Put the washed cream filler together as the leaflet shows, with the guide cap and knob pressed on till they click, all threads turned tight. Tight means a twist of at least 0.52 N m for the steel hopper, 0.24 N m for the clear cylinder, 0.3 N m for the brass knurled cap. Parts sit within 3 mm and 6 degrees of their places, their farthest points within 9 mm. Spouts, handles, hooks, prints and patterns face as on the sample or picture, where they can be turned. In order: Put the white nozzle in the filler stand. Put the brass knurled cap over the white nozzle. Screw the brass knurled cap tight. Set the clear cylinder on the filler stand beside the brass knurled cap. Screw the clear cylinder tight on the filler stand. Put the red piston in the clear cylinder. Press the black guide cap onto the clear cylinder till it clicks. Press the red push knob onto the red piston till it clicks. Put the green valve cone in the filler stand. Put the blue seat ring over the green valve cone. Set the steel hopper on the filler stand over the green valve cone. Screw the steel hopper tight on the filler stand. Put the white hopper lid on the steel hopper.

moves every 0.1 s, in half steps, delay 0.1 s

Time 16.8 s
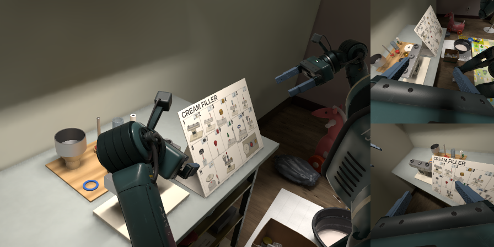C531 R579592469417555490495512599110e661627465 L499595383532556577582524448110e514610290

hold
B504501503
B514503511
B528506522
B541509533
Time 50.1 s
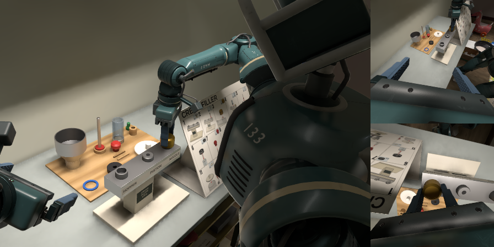C531 R496636450500600499455499411044e551577501 L444595353509556583593524474110e486609268

R502502499500612500500
R502502499500612500500
R501502497500612500500
R499502498499612503500
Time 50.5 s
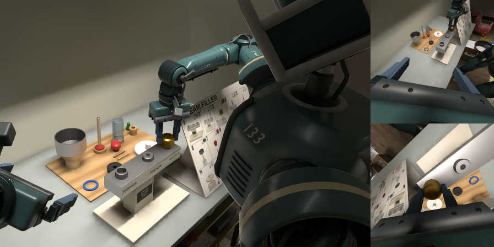C531 R496637450500600499404500473044e551578501 L444595353509556583593524474110e486609268

R499502498499610503500
R499502498501612502500
R499500498501612502500
R499500498499610503500
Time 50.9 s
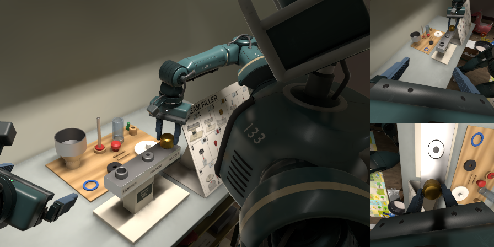C531 R496637450500600500414500552044e551578501 L444595353509556583593524474110e486609268

R499500498499610503500
R499500498501610502500
R499500498501612502500e496494500 Le499500498
R499500498501610502500
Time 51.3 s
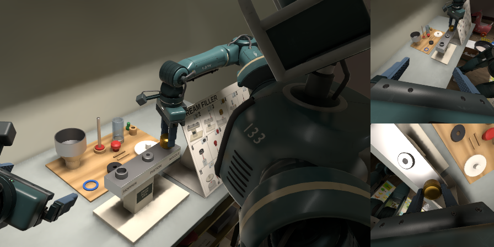C531 R496637450499600500478500598044e552578501 L444595353509556583593524474110e486609268

R499500498503612501500
R497500499503612501500
R497500499503612501500
R497500499503612501500
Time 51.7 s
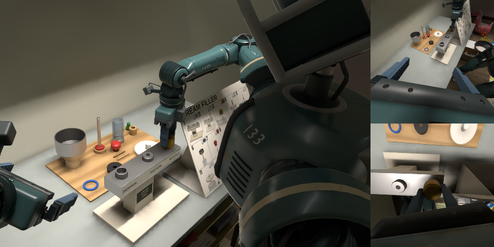C531 R496637450500600500556500583044e551578501 L444595353509556583593524474110e486609268

R498500501501610502500
R500500500500610500500
R500500500500612500500
R500500500500608500500
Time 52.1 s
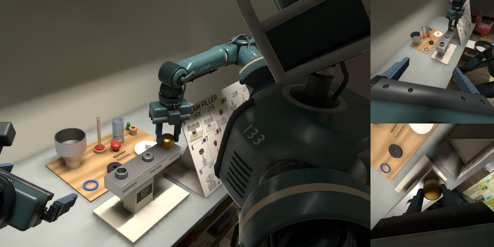C531 R496637450500600501599499516044e550578501 L444595353509556583593524474110e486609268

R500500500500594500500
R500500500500576500500
R500500500500544500500
hold
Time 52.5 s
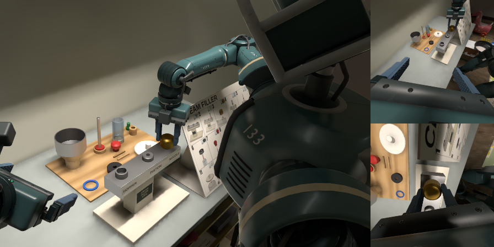C531 R496637450501600500593499463044e550578501 L444595353509556583593524474110e486609268

hold
hold
R500500500500500500510
hold
hold
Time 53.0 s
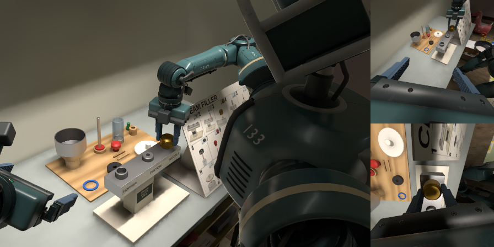C531 R496637450501600500592499462049e550578501 L444595353509556583593524474110e486609268

hold
R500500500500484500500
R500500500500458500500
R500500500500428500500e498494501
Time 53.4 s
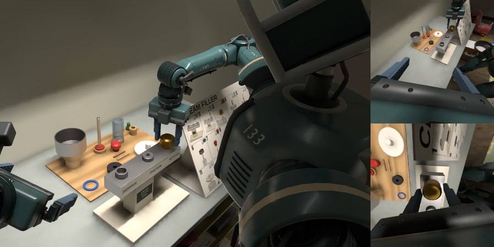C531 R496637450501600500595499470054e550578501 L444595353509556583593524474110e486609268

R500500500500406500500
R500500500500394500500
R500500500500390500500
R500500500500390500500
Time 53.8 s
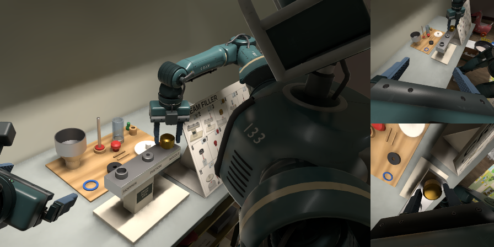C531 R496637450500600501593499538054e550578501 L444595353509556583593524474110e486609268

R501500502500388500500
R501500502500390500500
R500500500500390500500
R500500500500390500500
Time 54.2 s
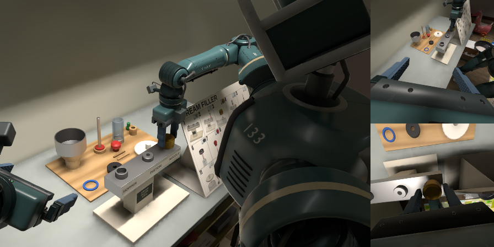C531 R496637450499600501537500593054e551578501 L444595353509556583593524474110e486609268

R500500500502388499500
R500500500502390499500
R500500500499388498500
R500500500499388498500
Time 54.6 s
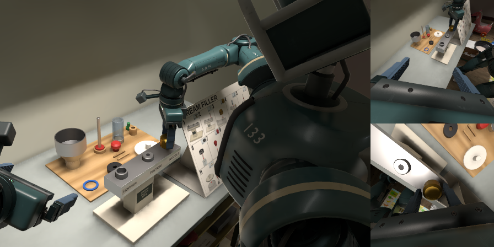C531 R496637450499600501457499590054e551578501 L444595353509556583593524474110e486609268

R500500500500390500500
R498500501500388500500
R498500501500388500500
R500500500499390498500
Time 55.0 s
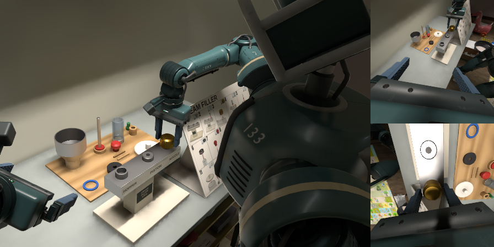C531 R496637450499600499405499530054e552578501 L444595353509556583593524474110e486609268

R500500500499390498500e498494501 Le499500498
R500500500500388500500
R500498500500388500500
R502500499502390499500
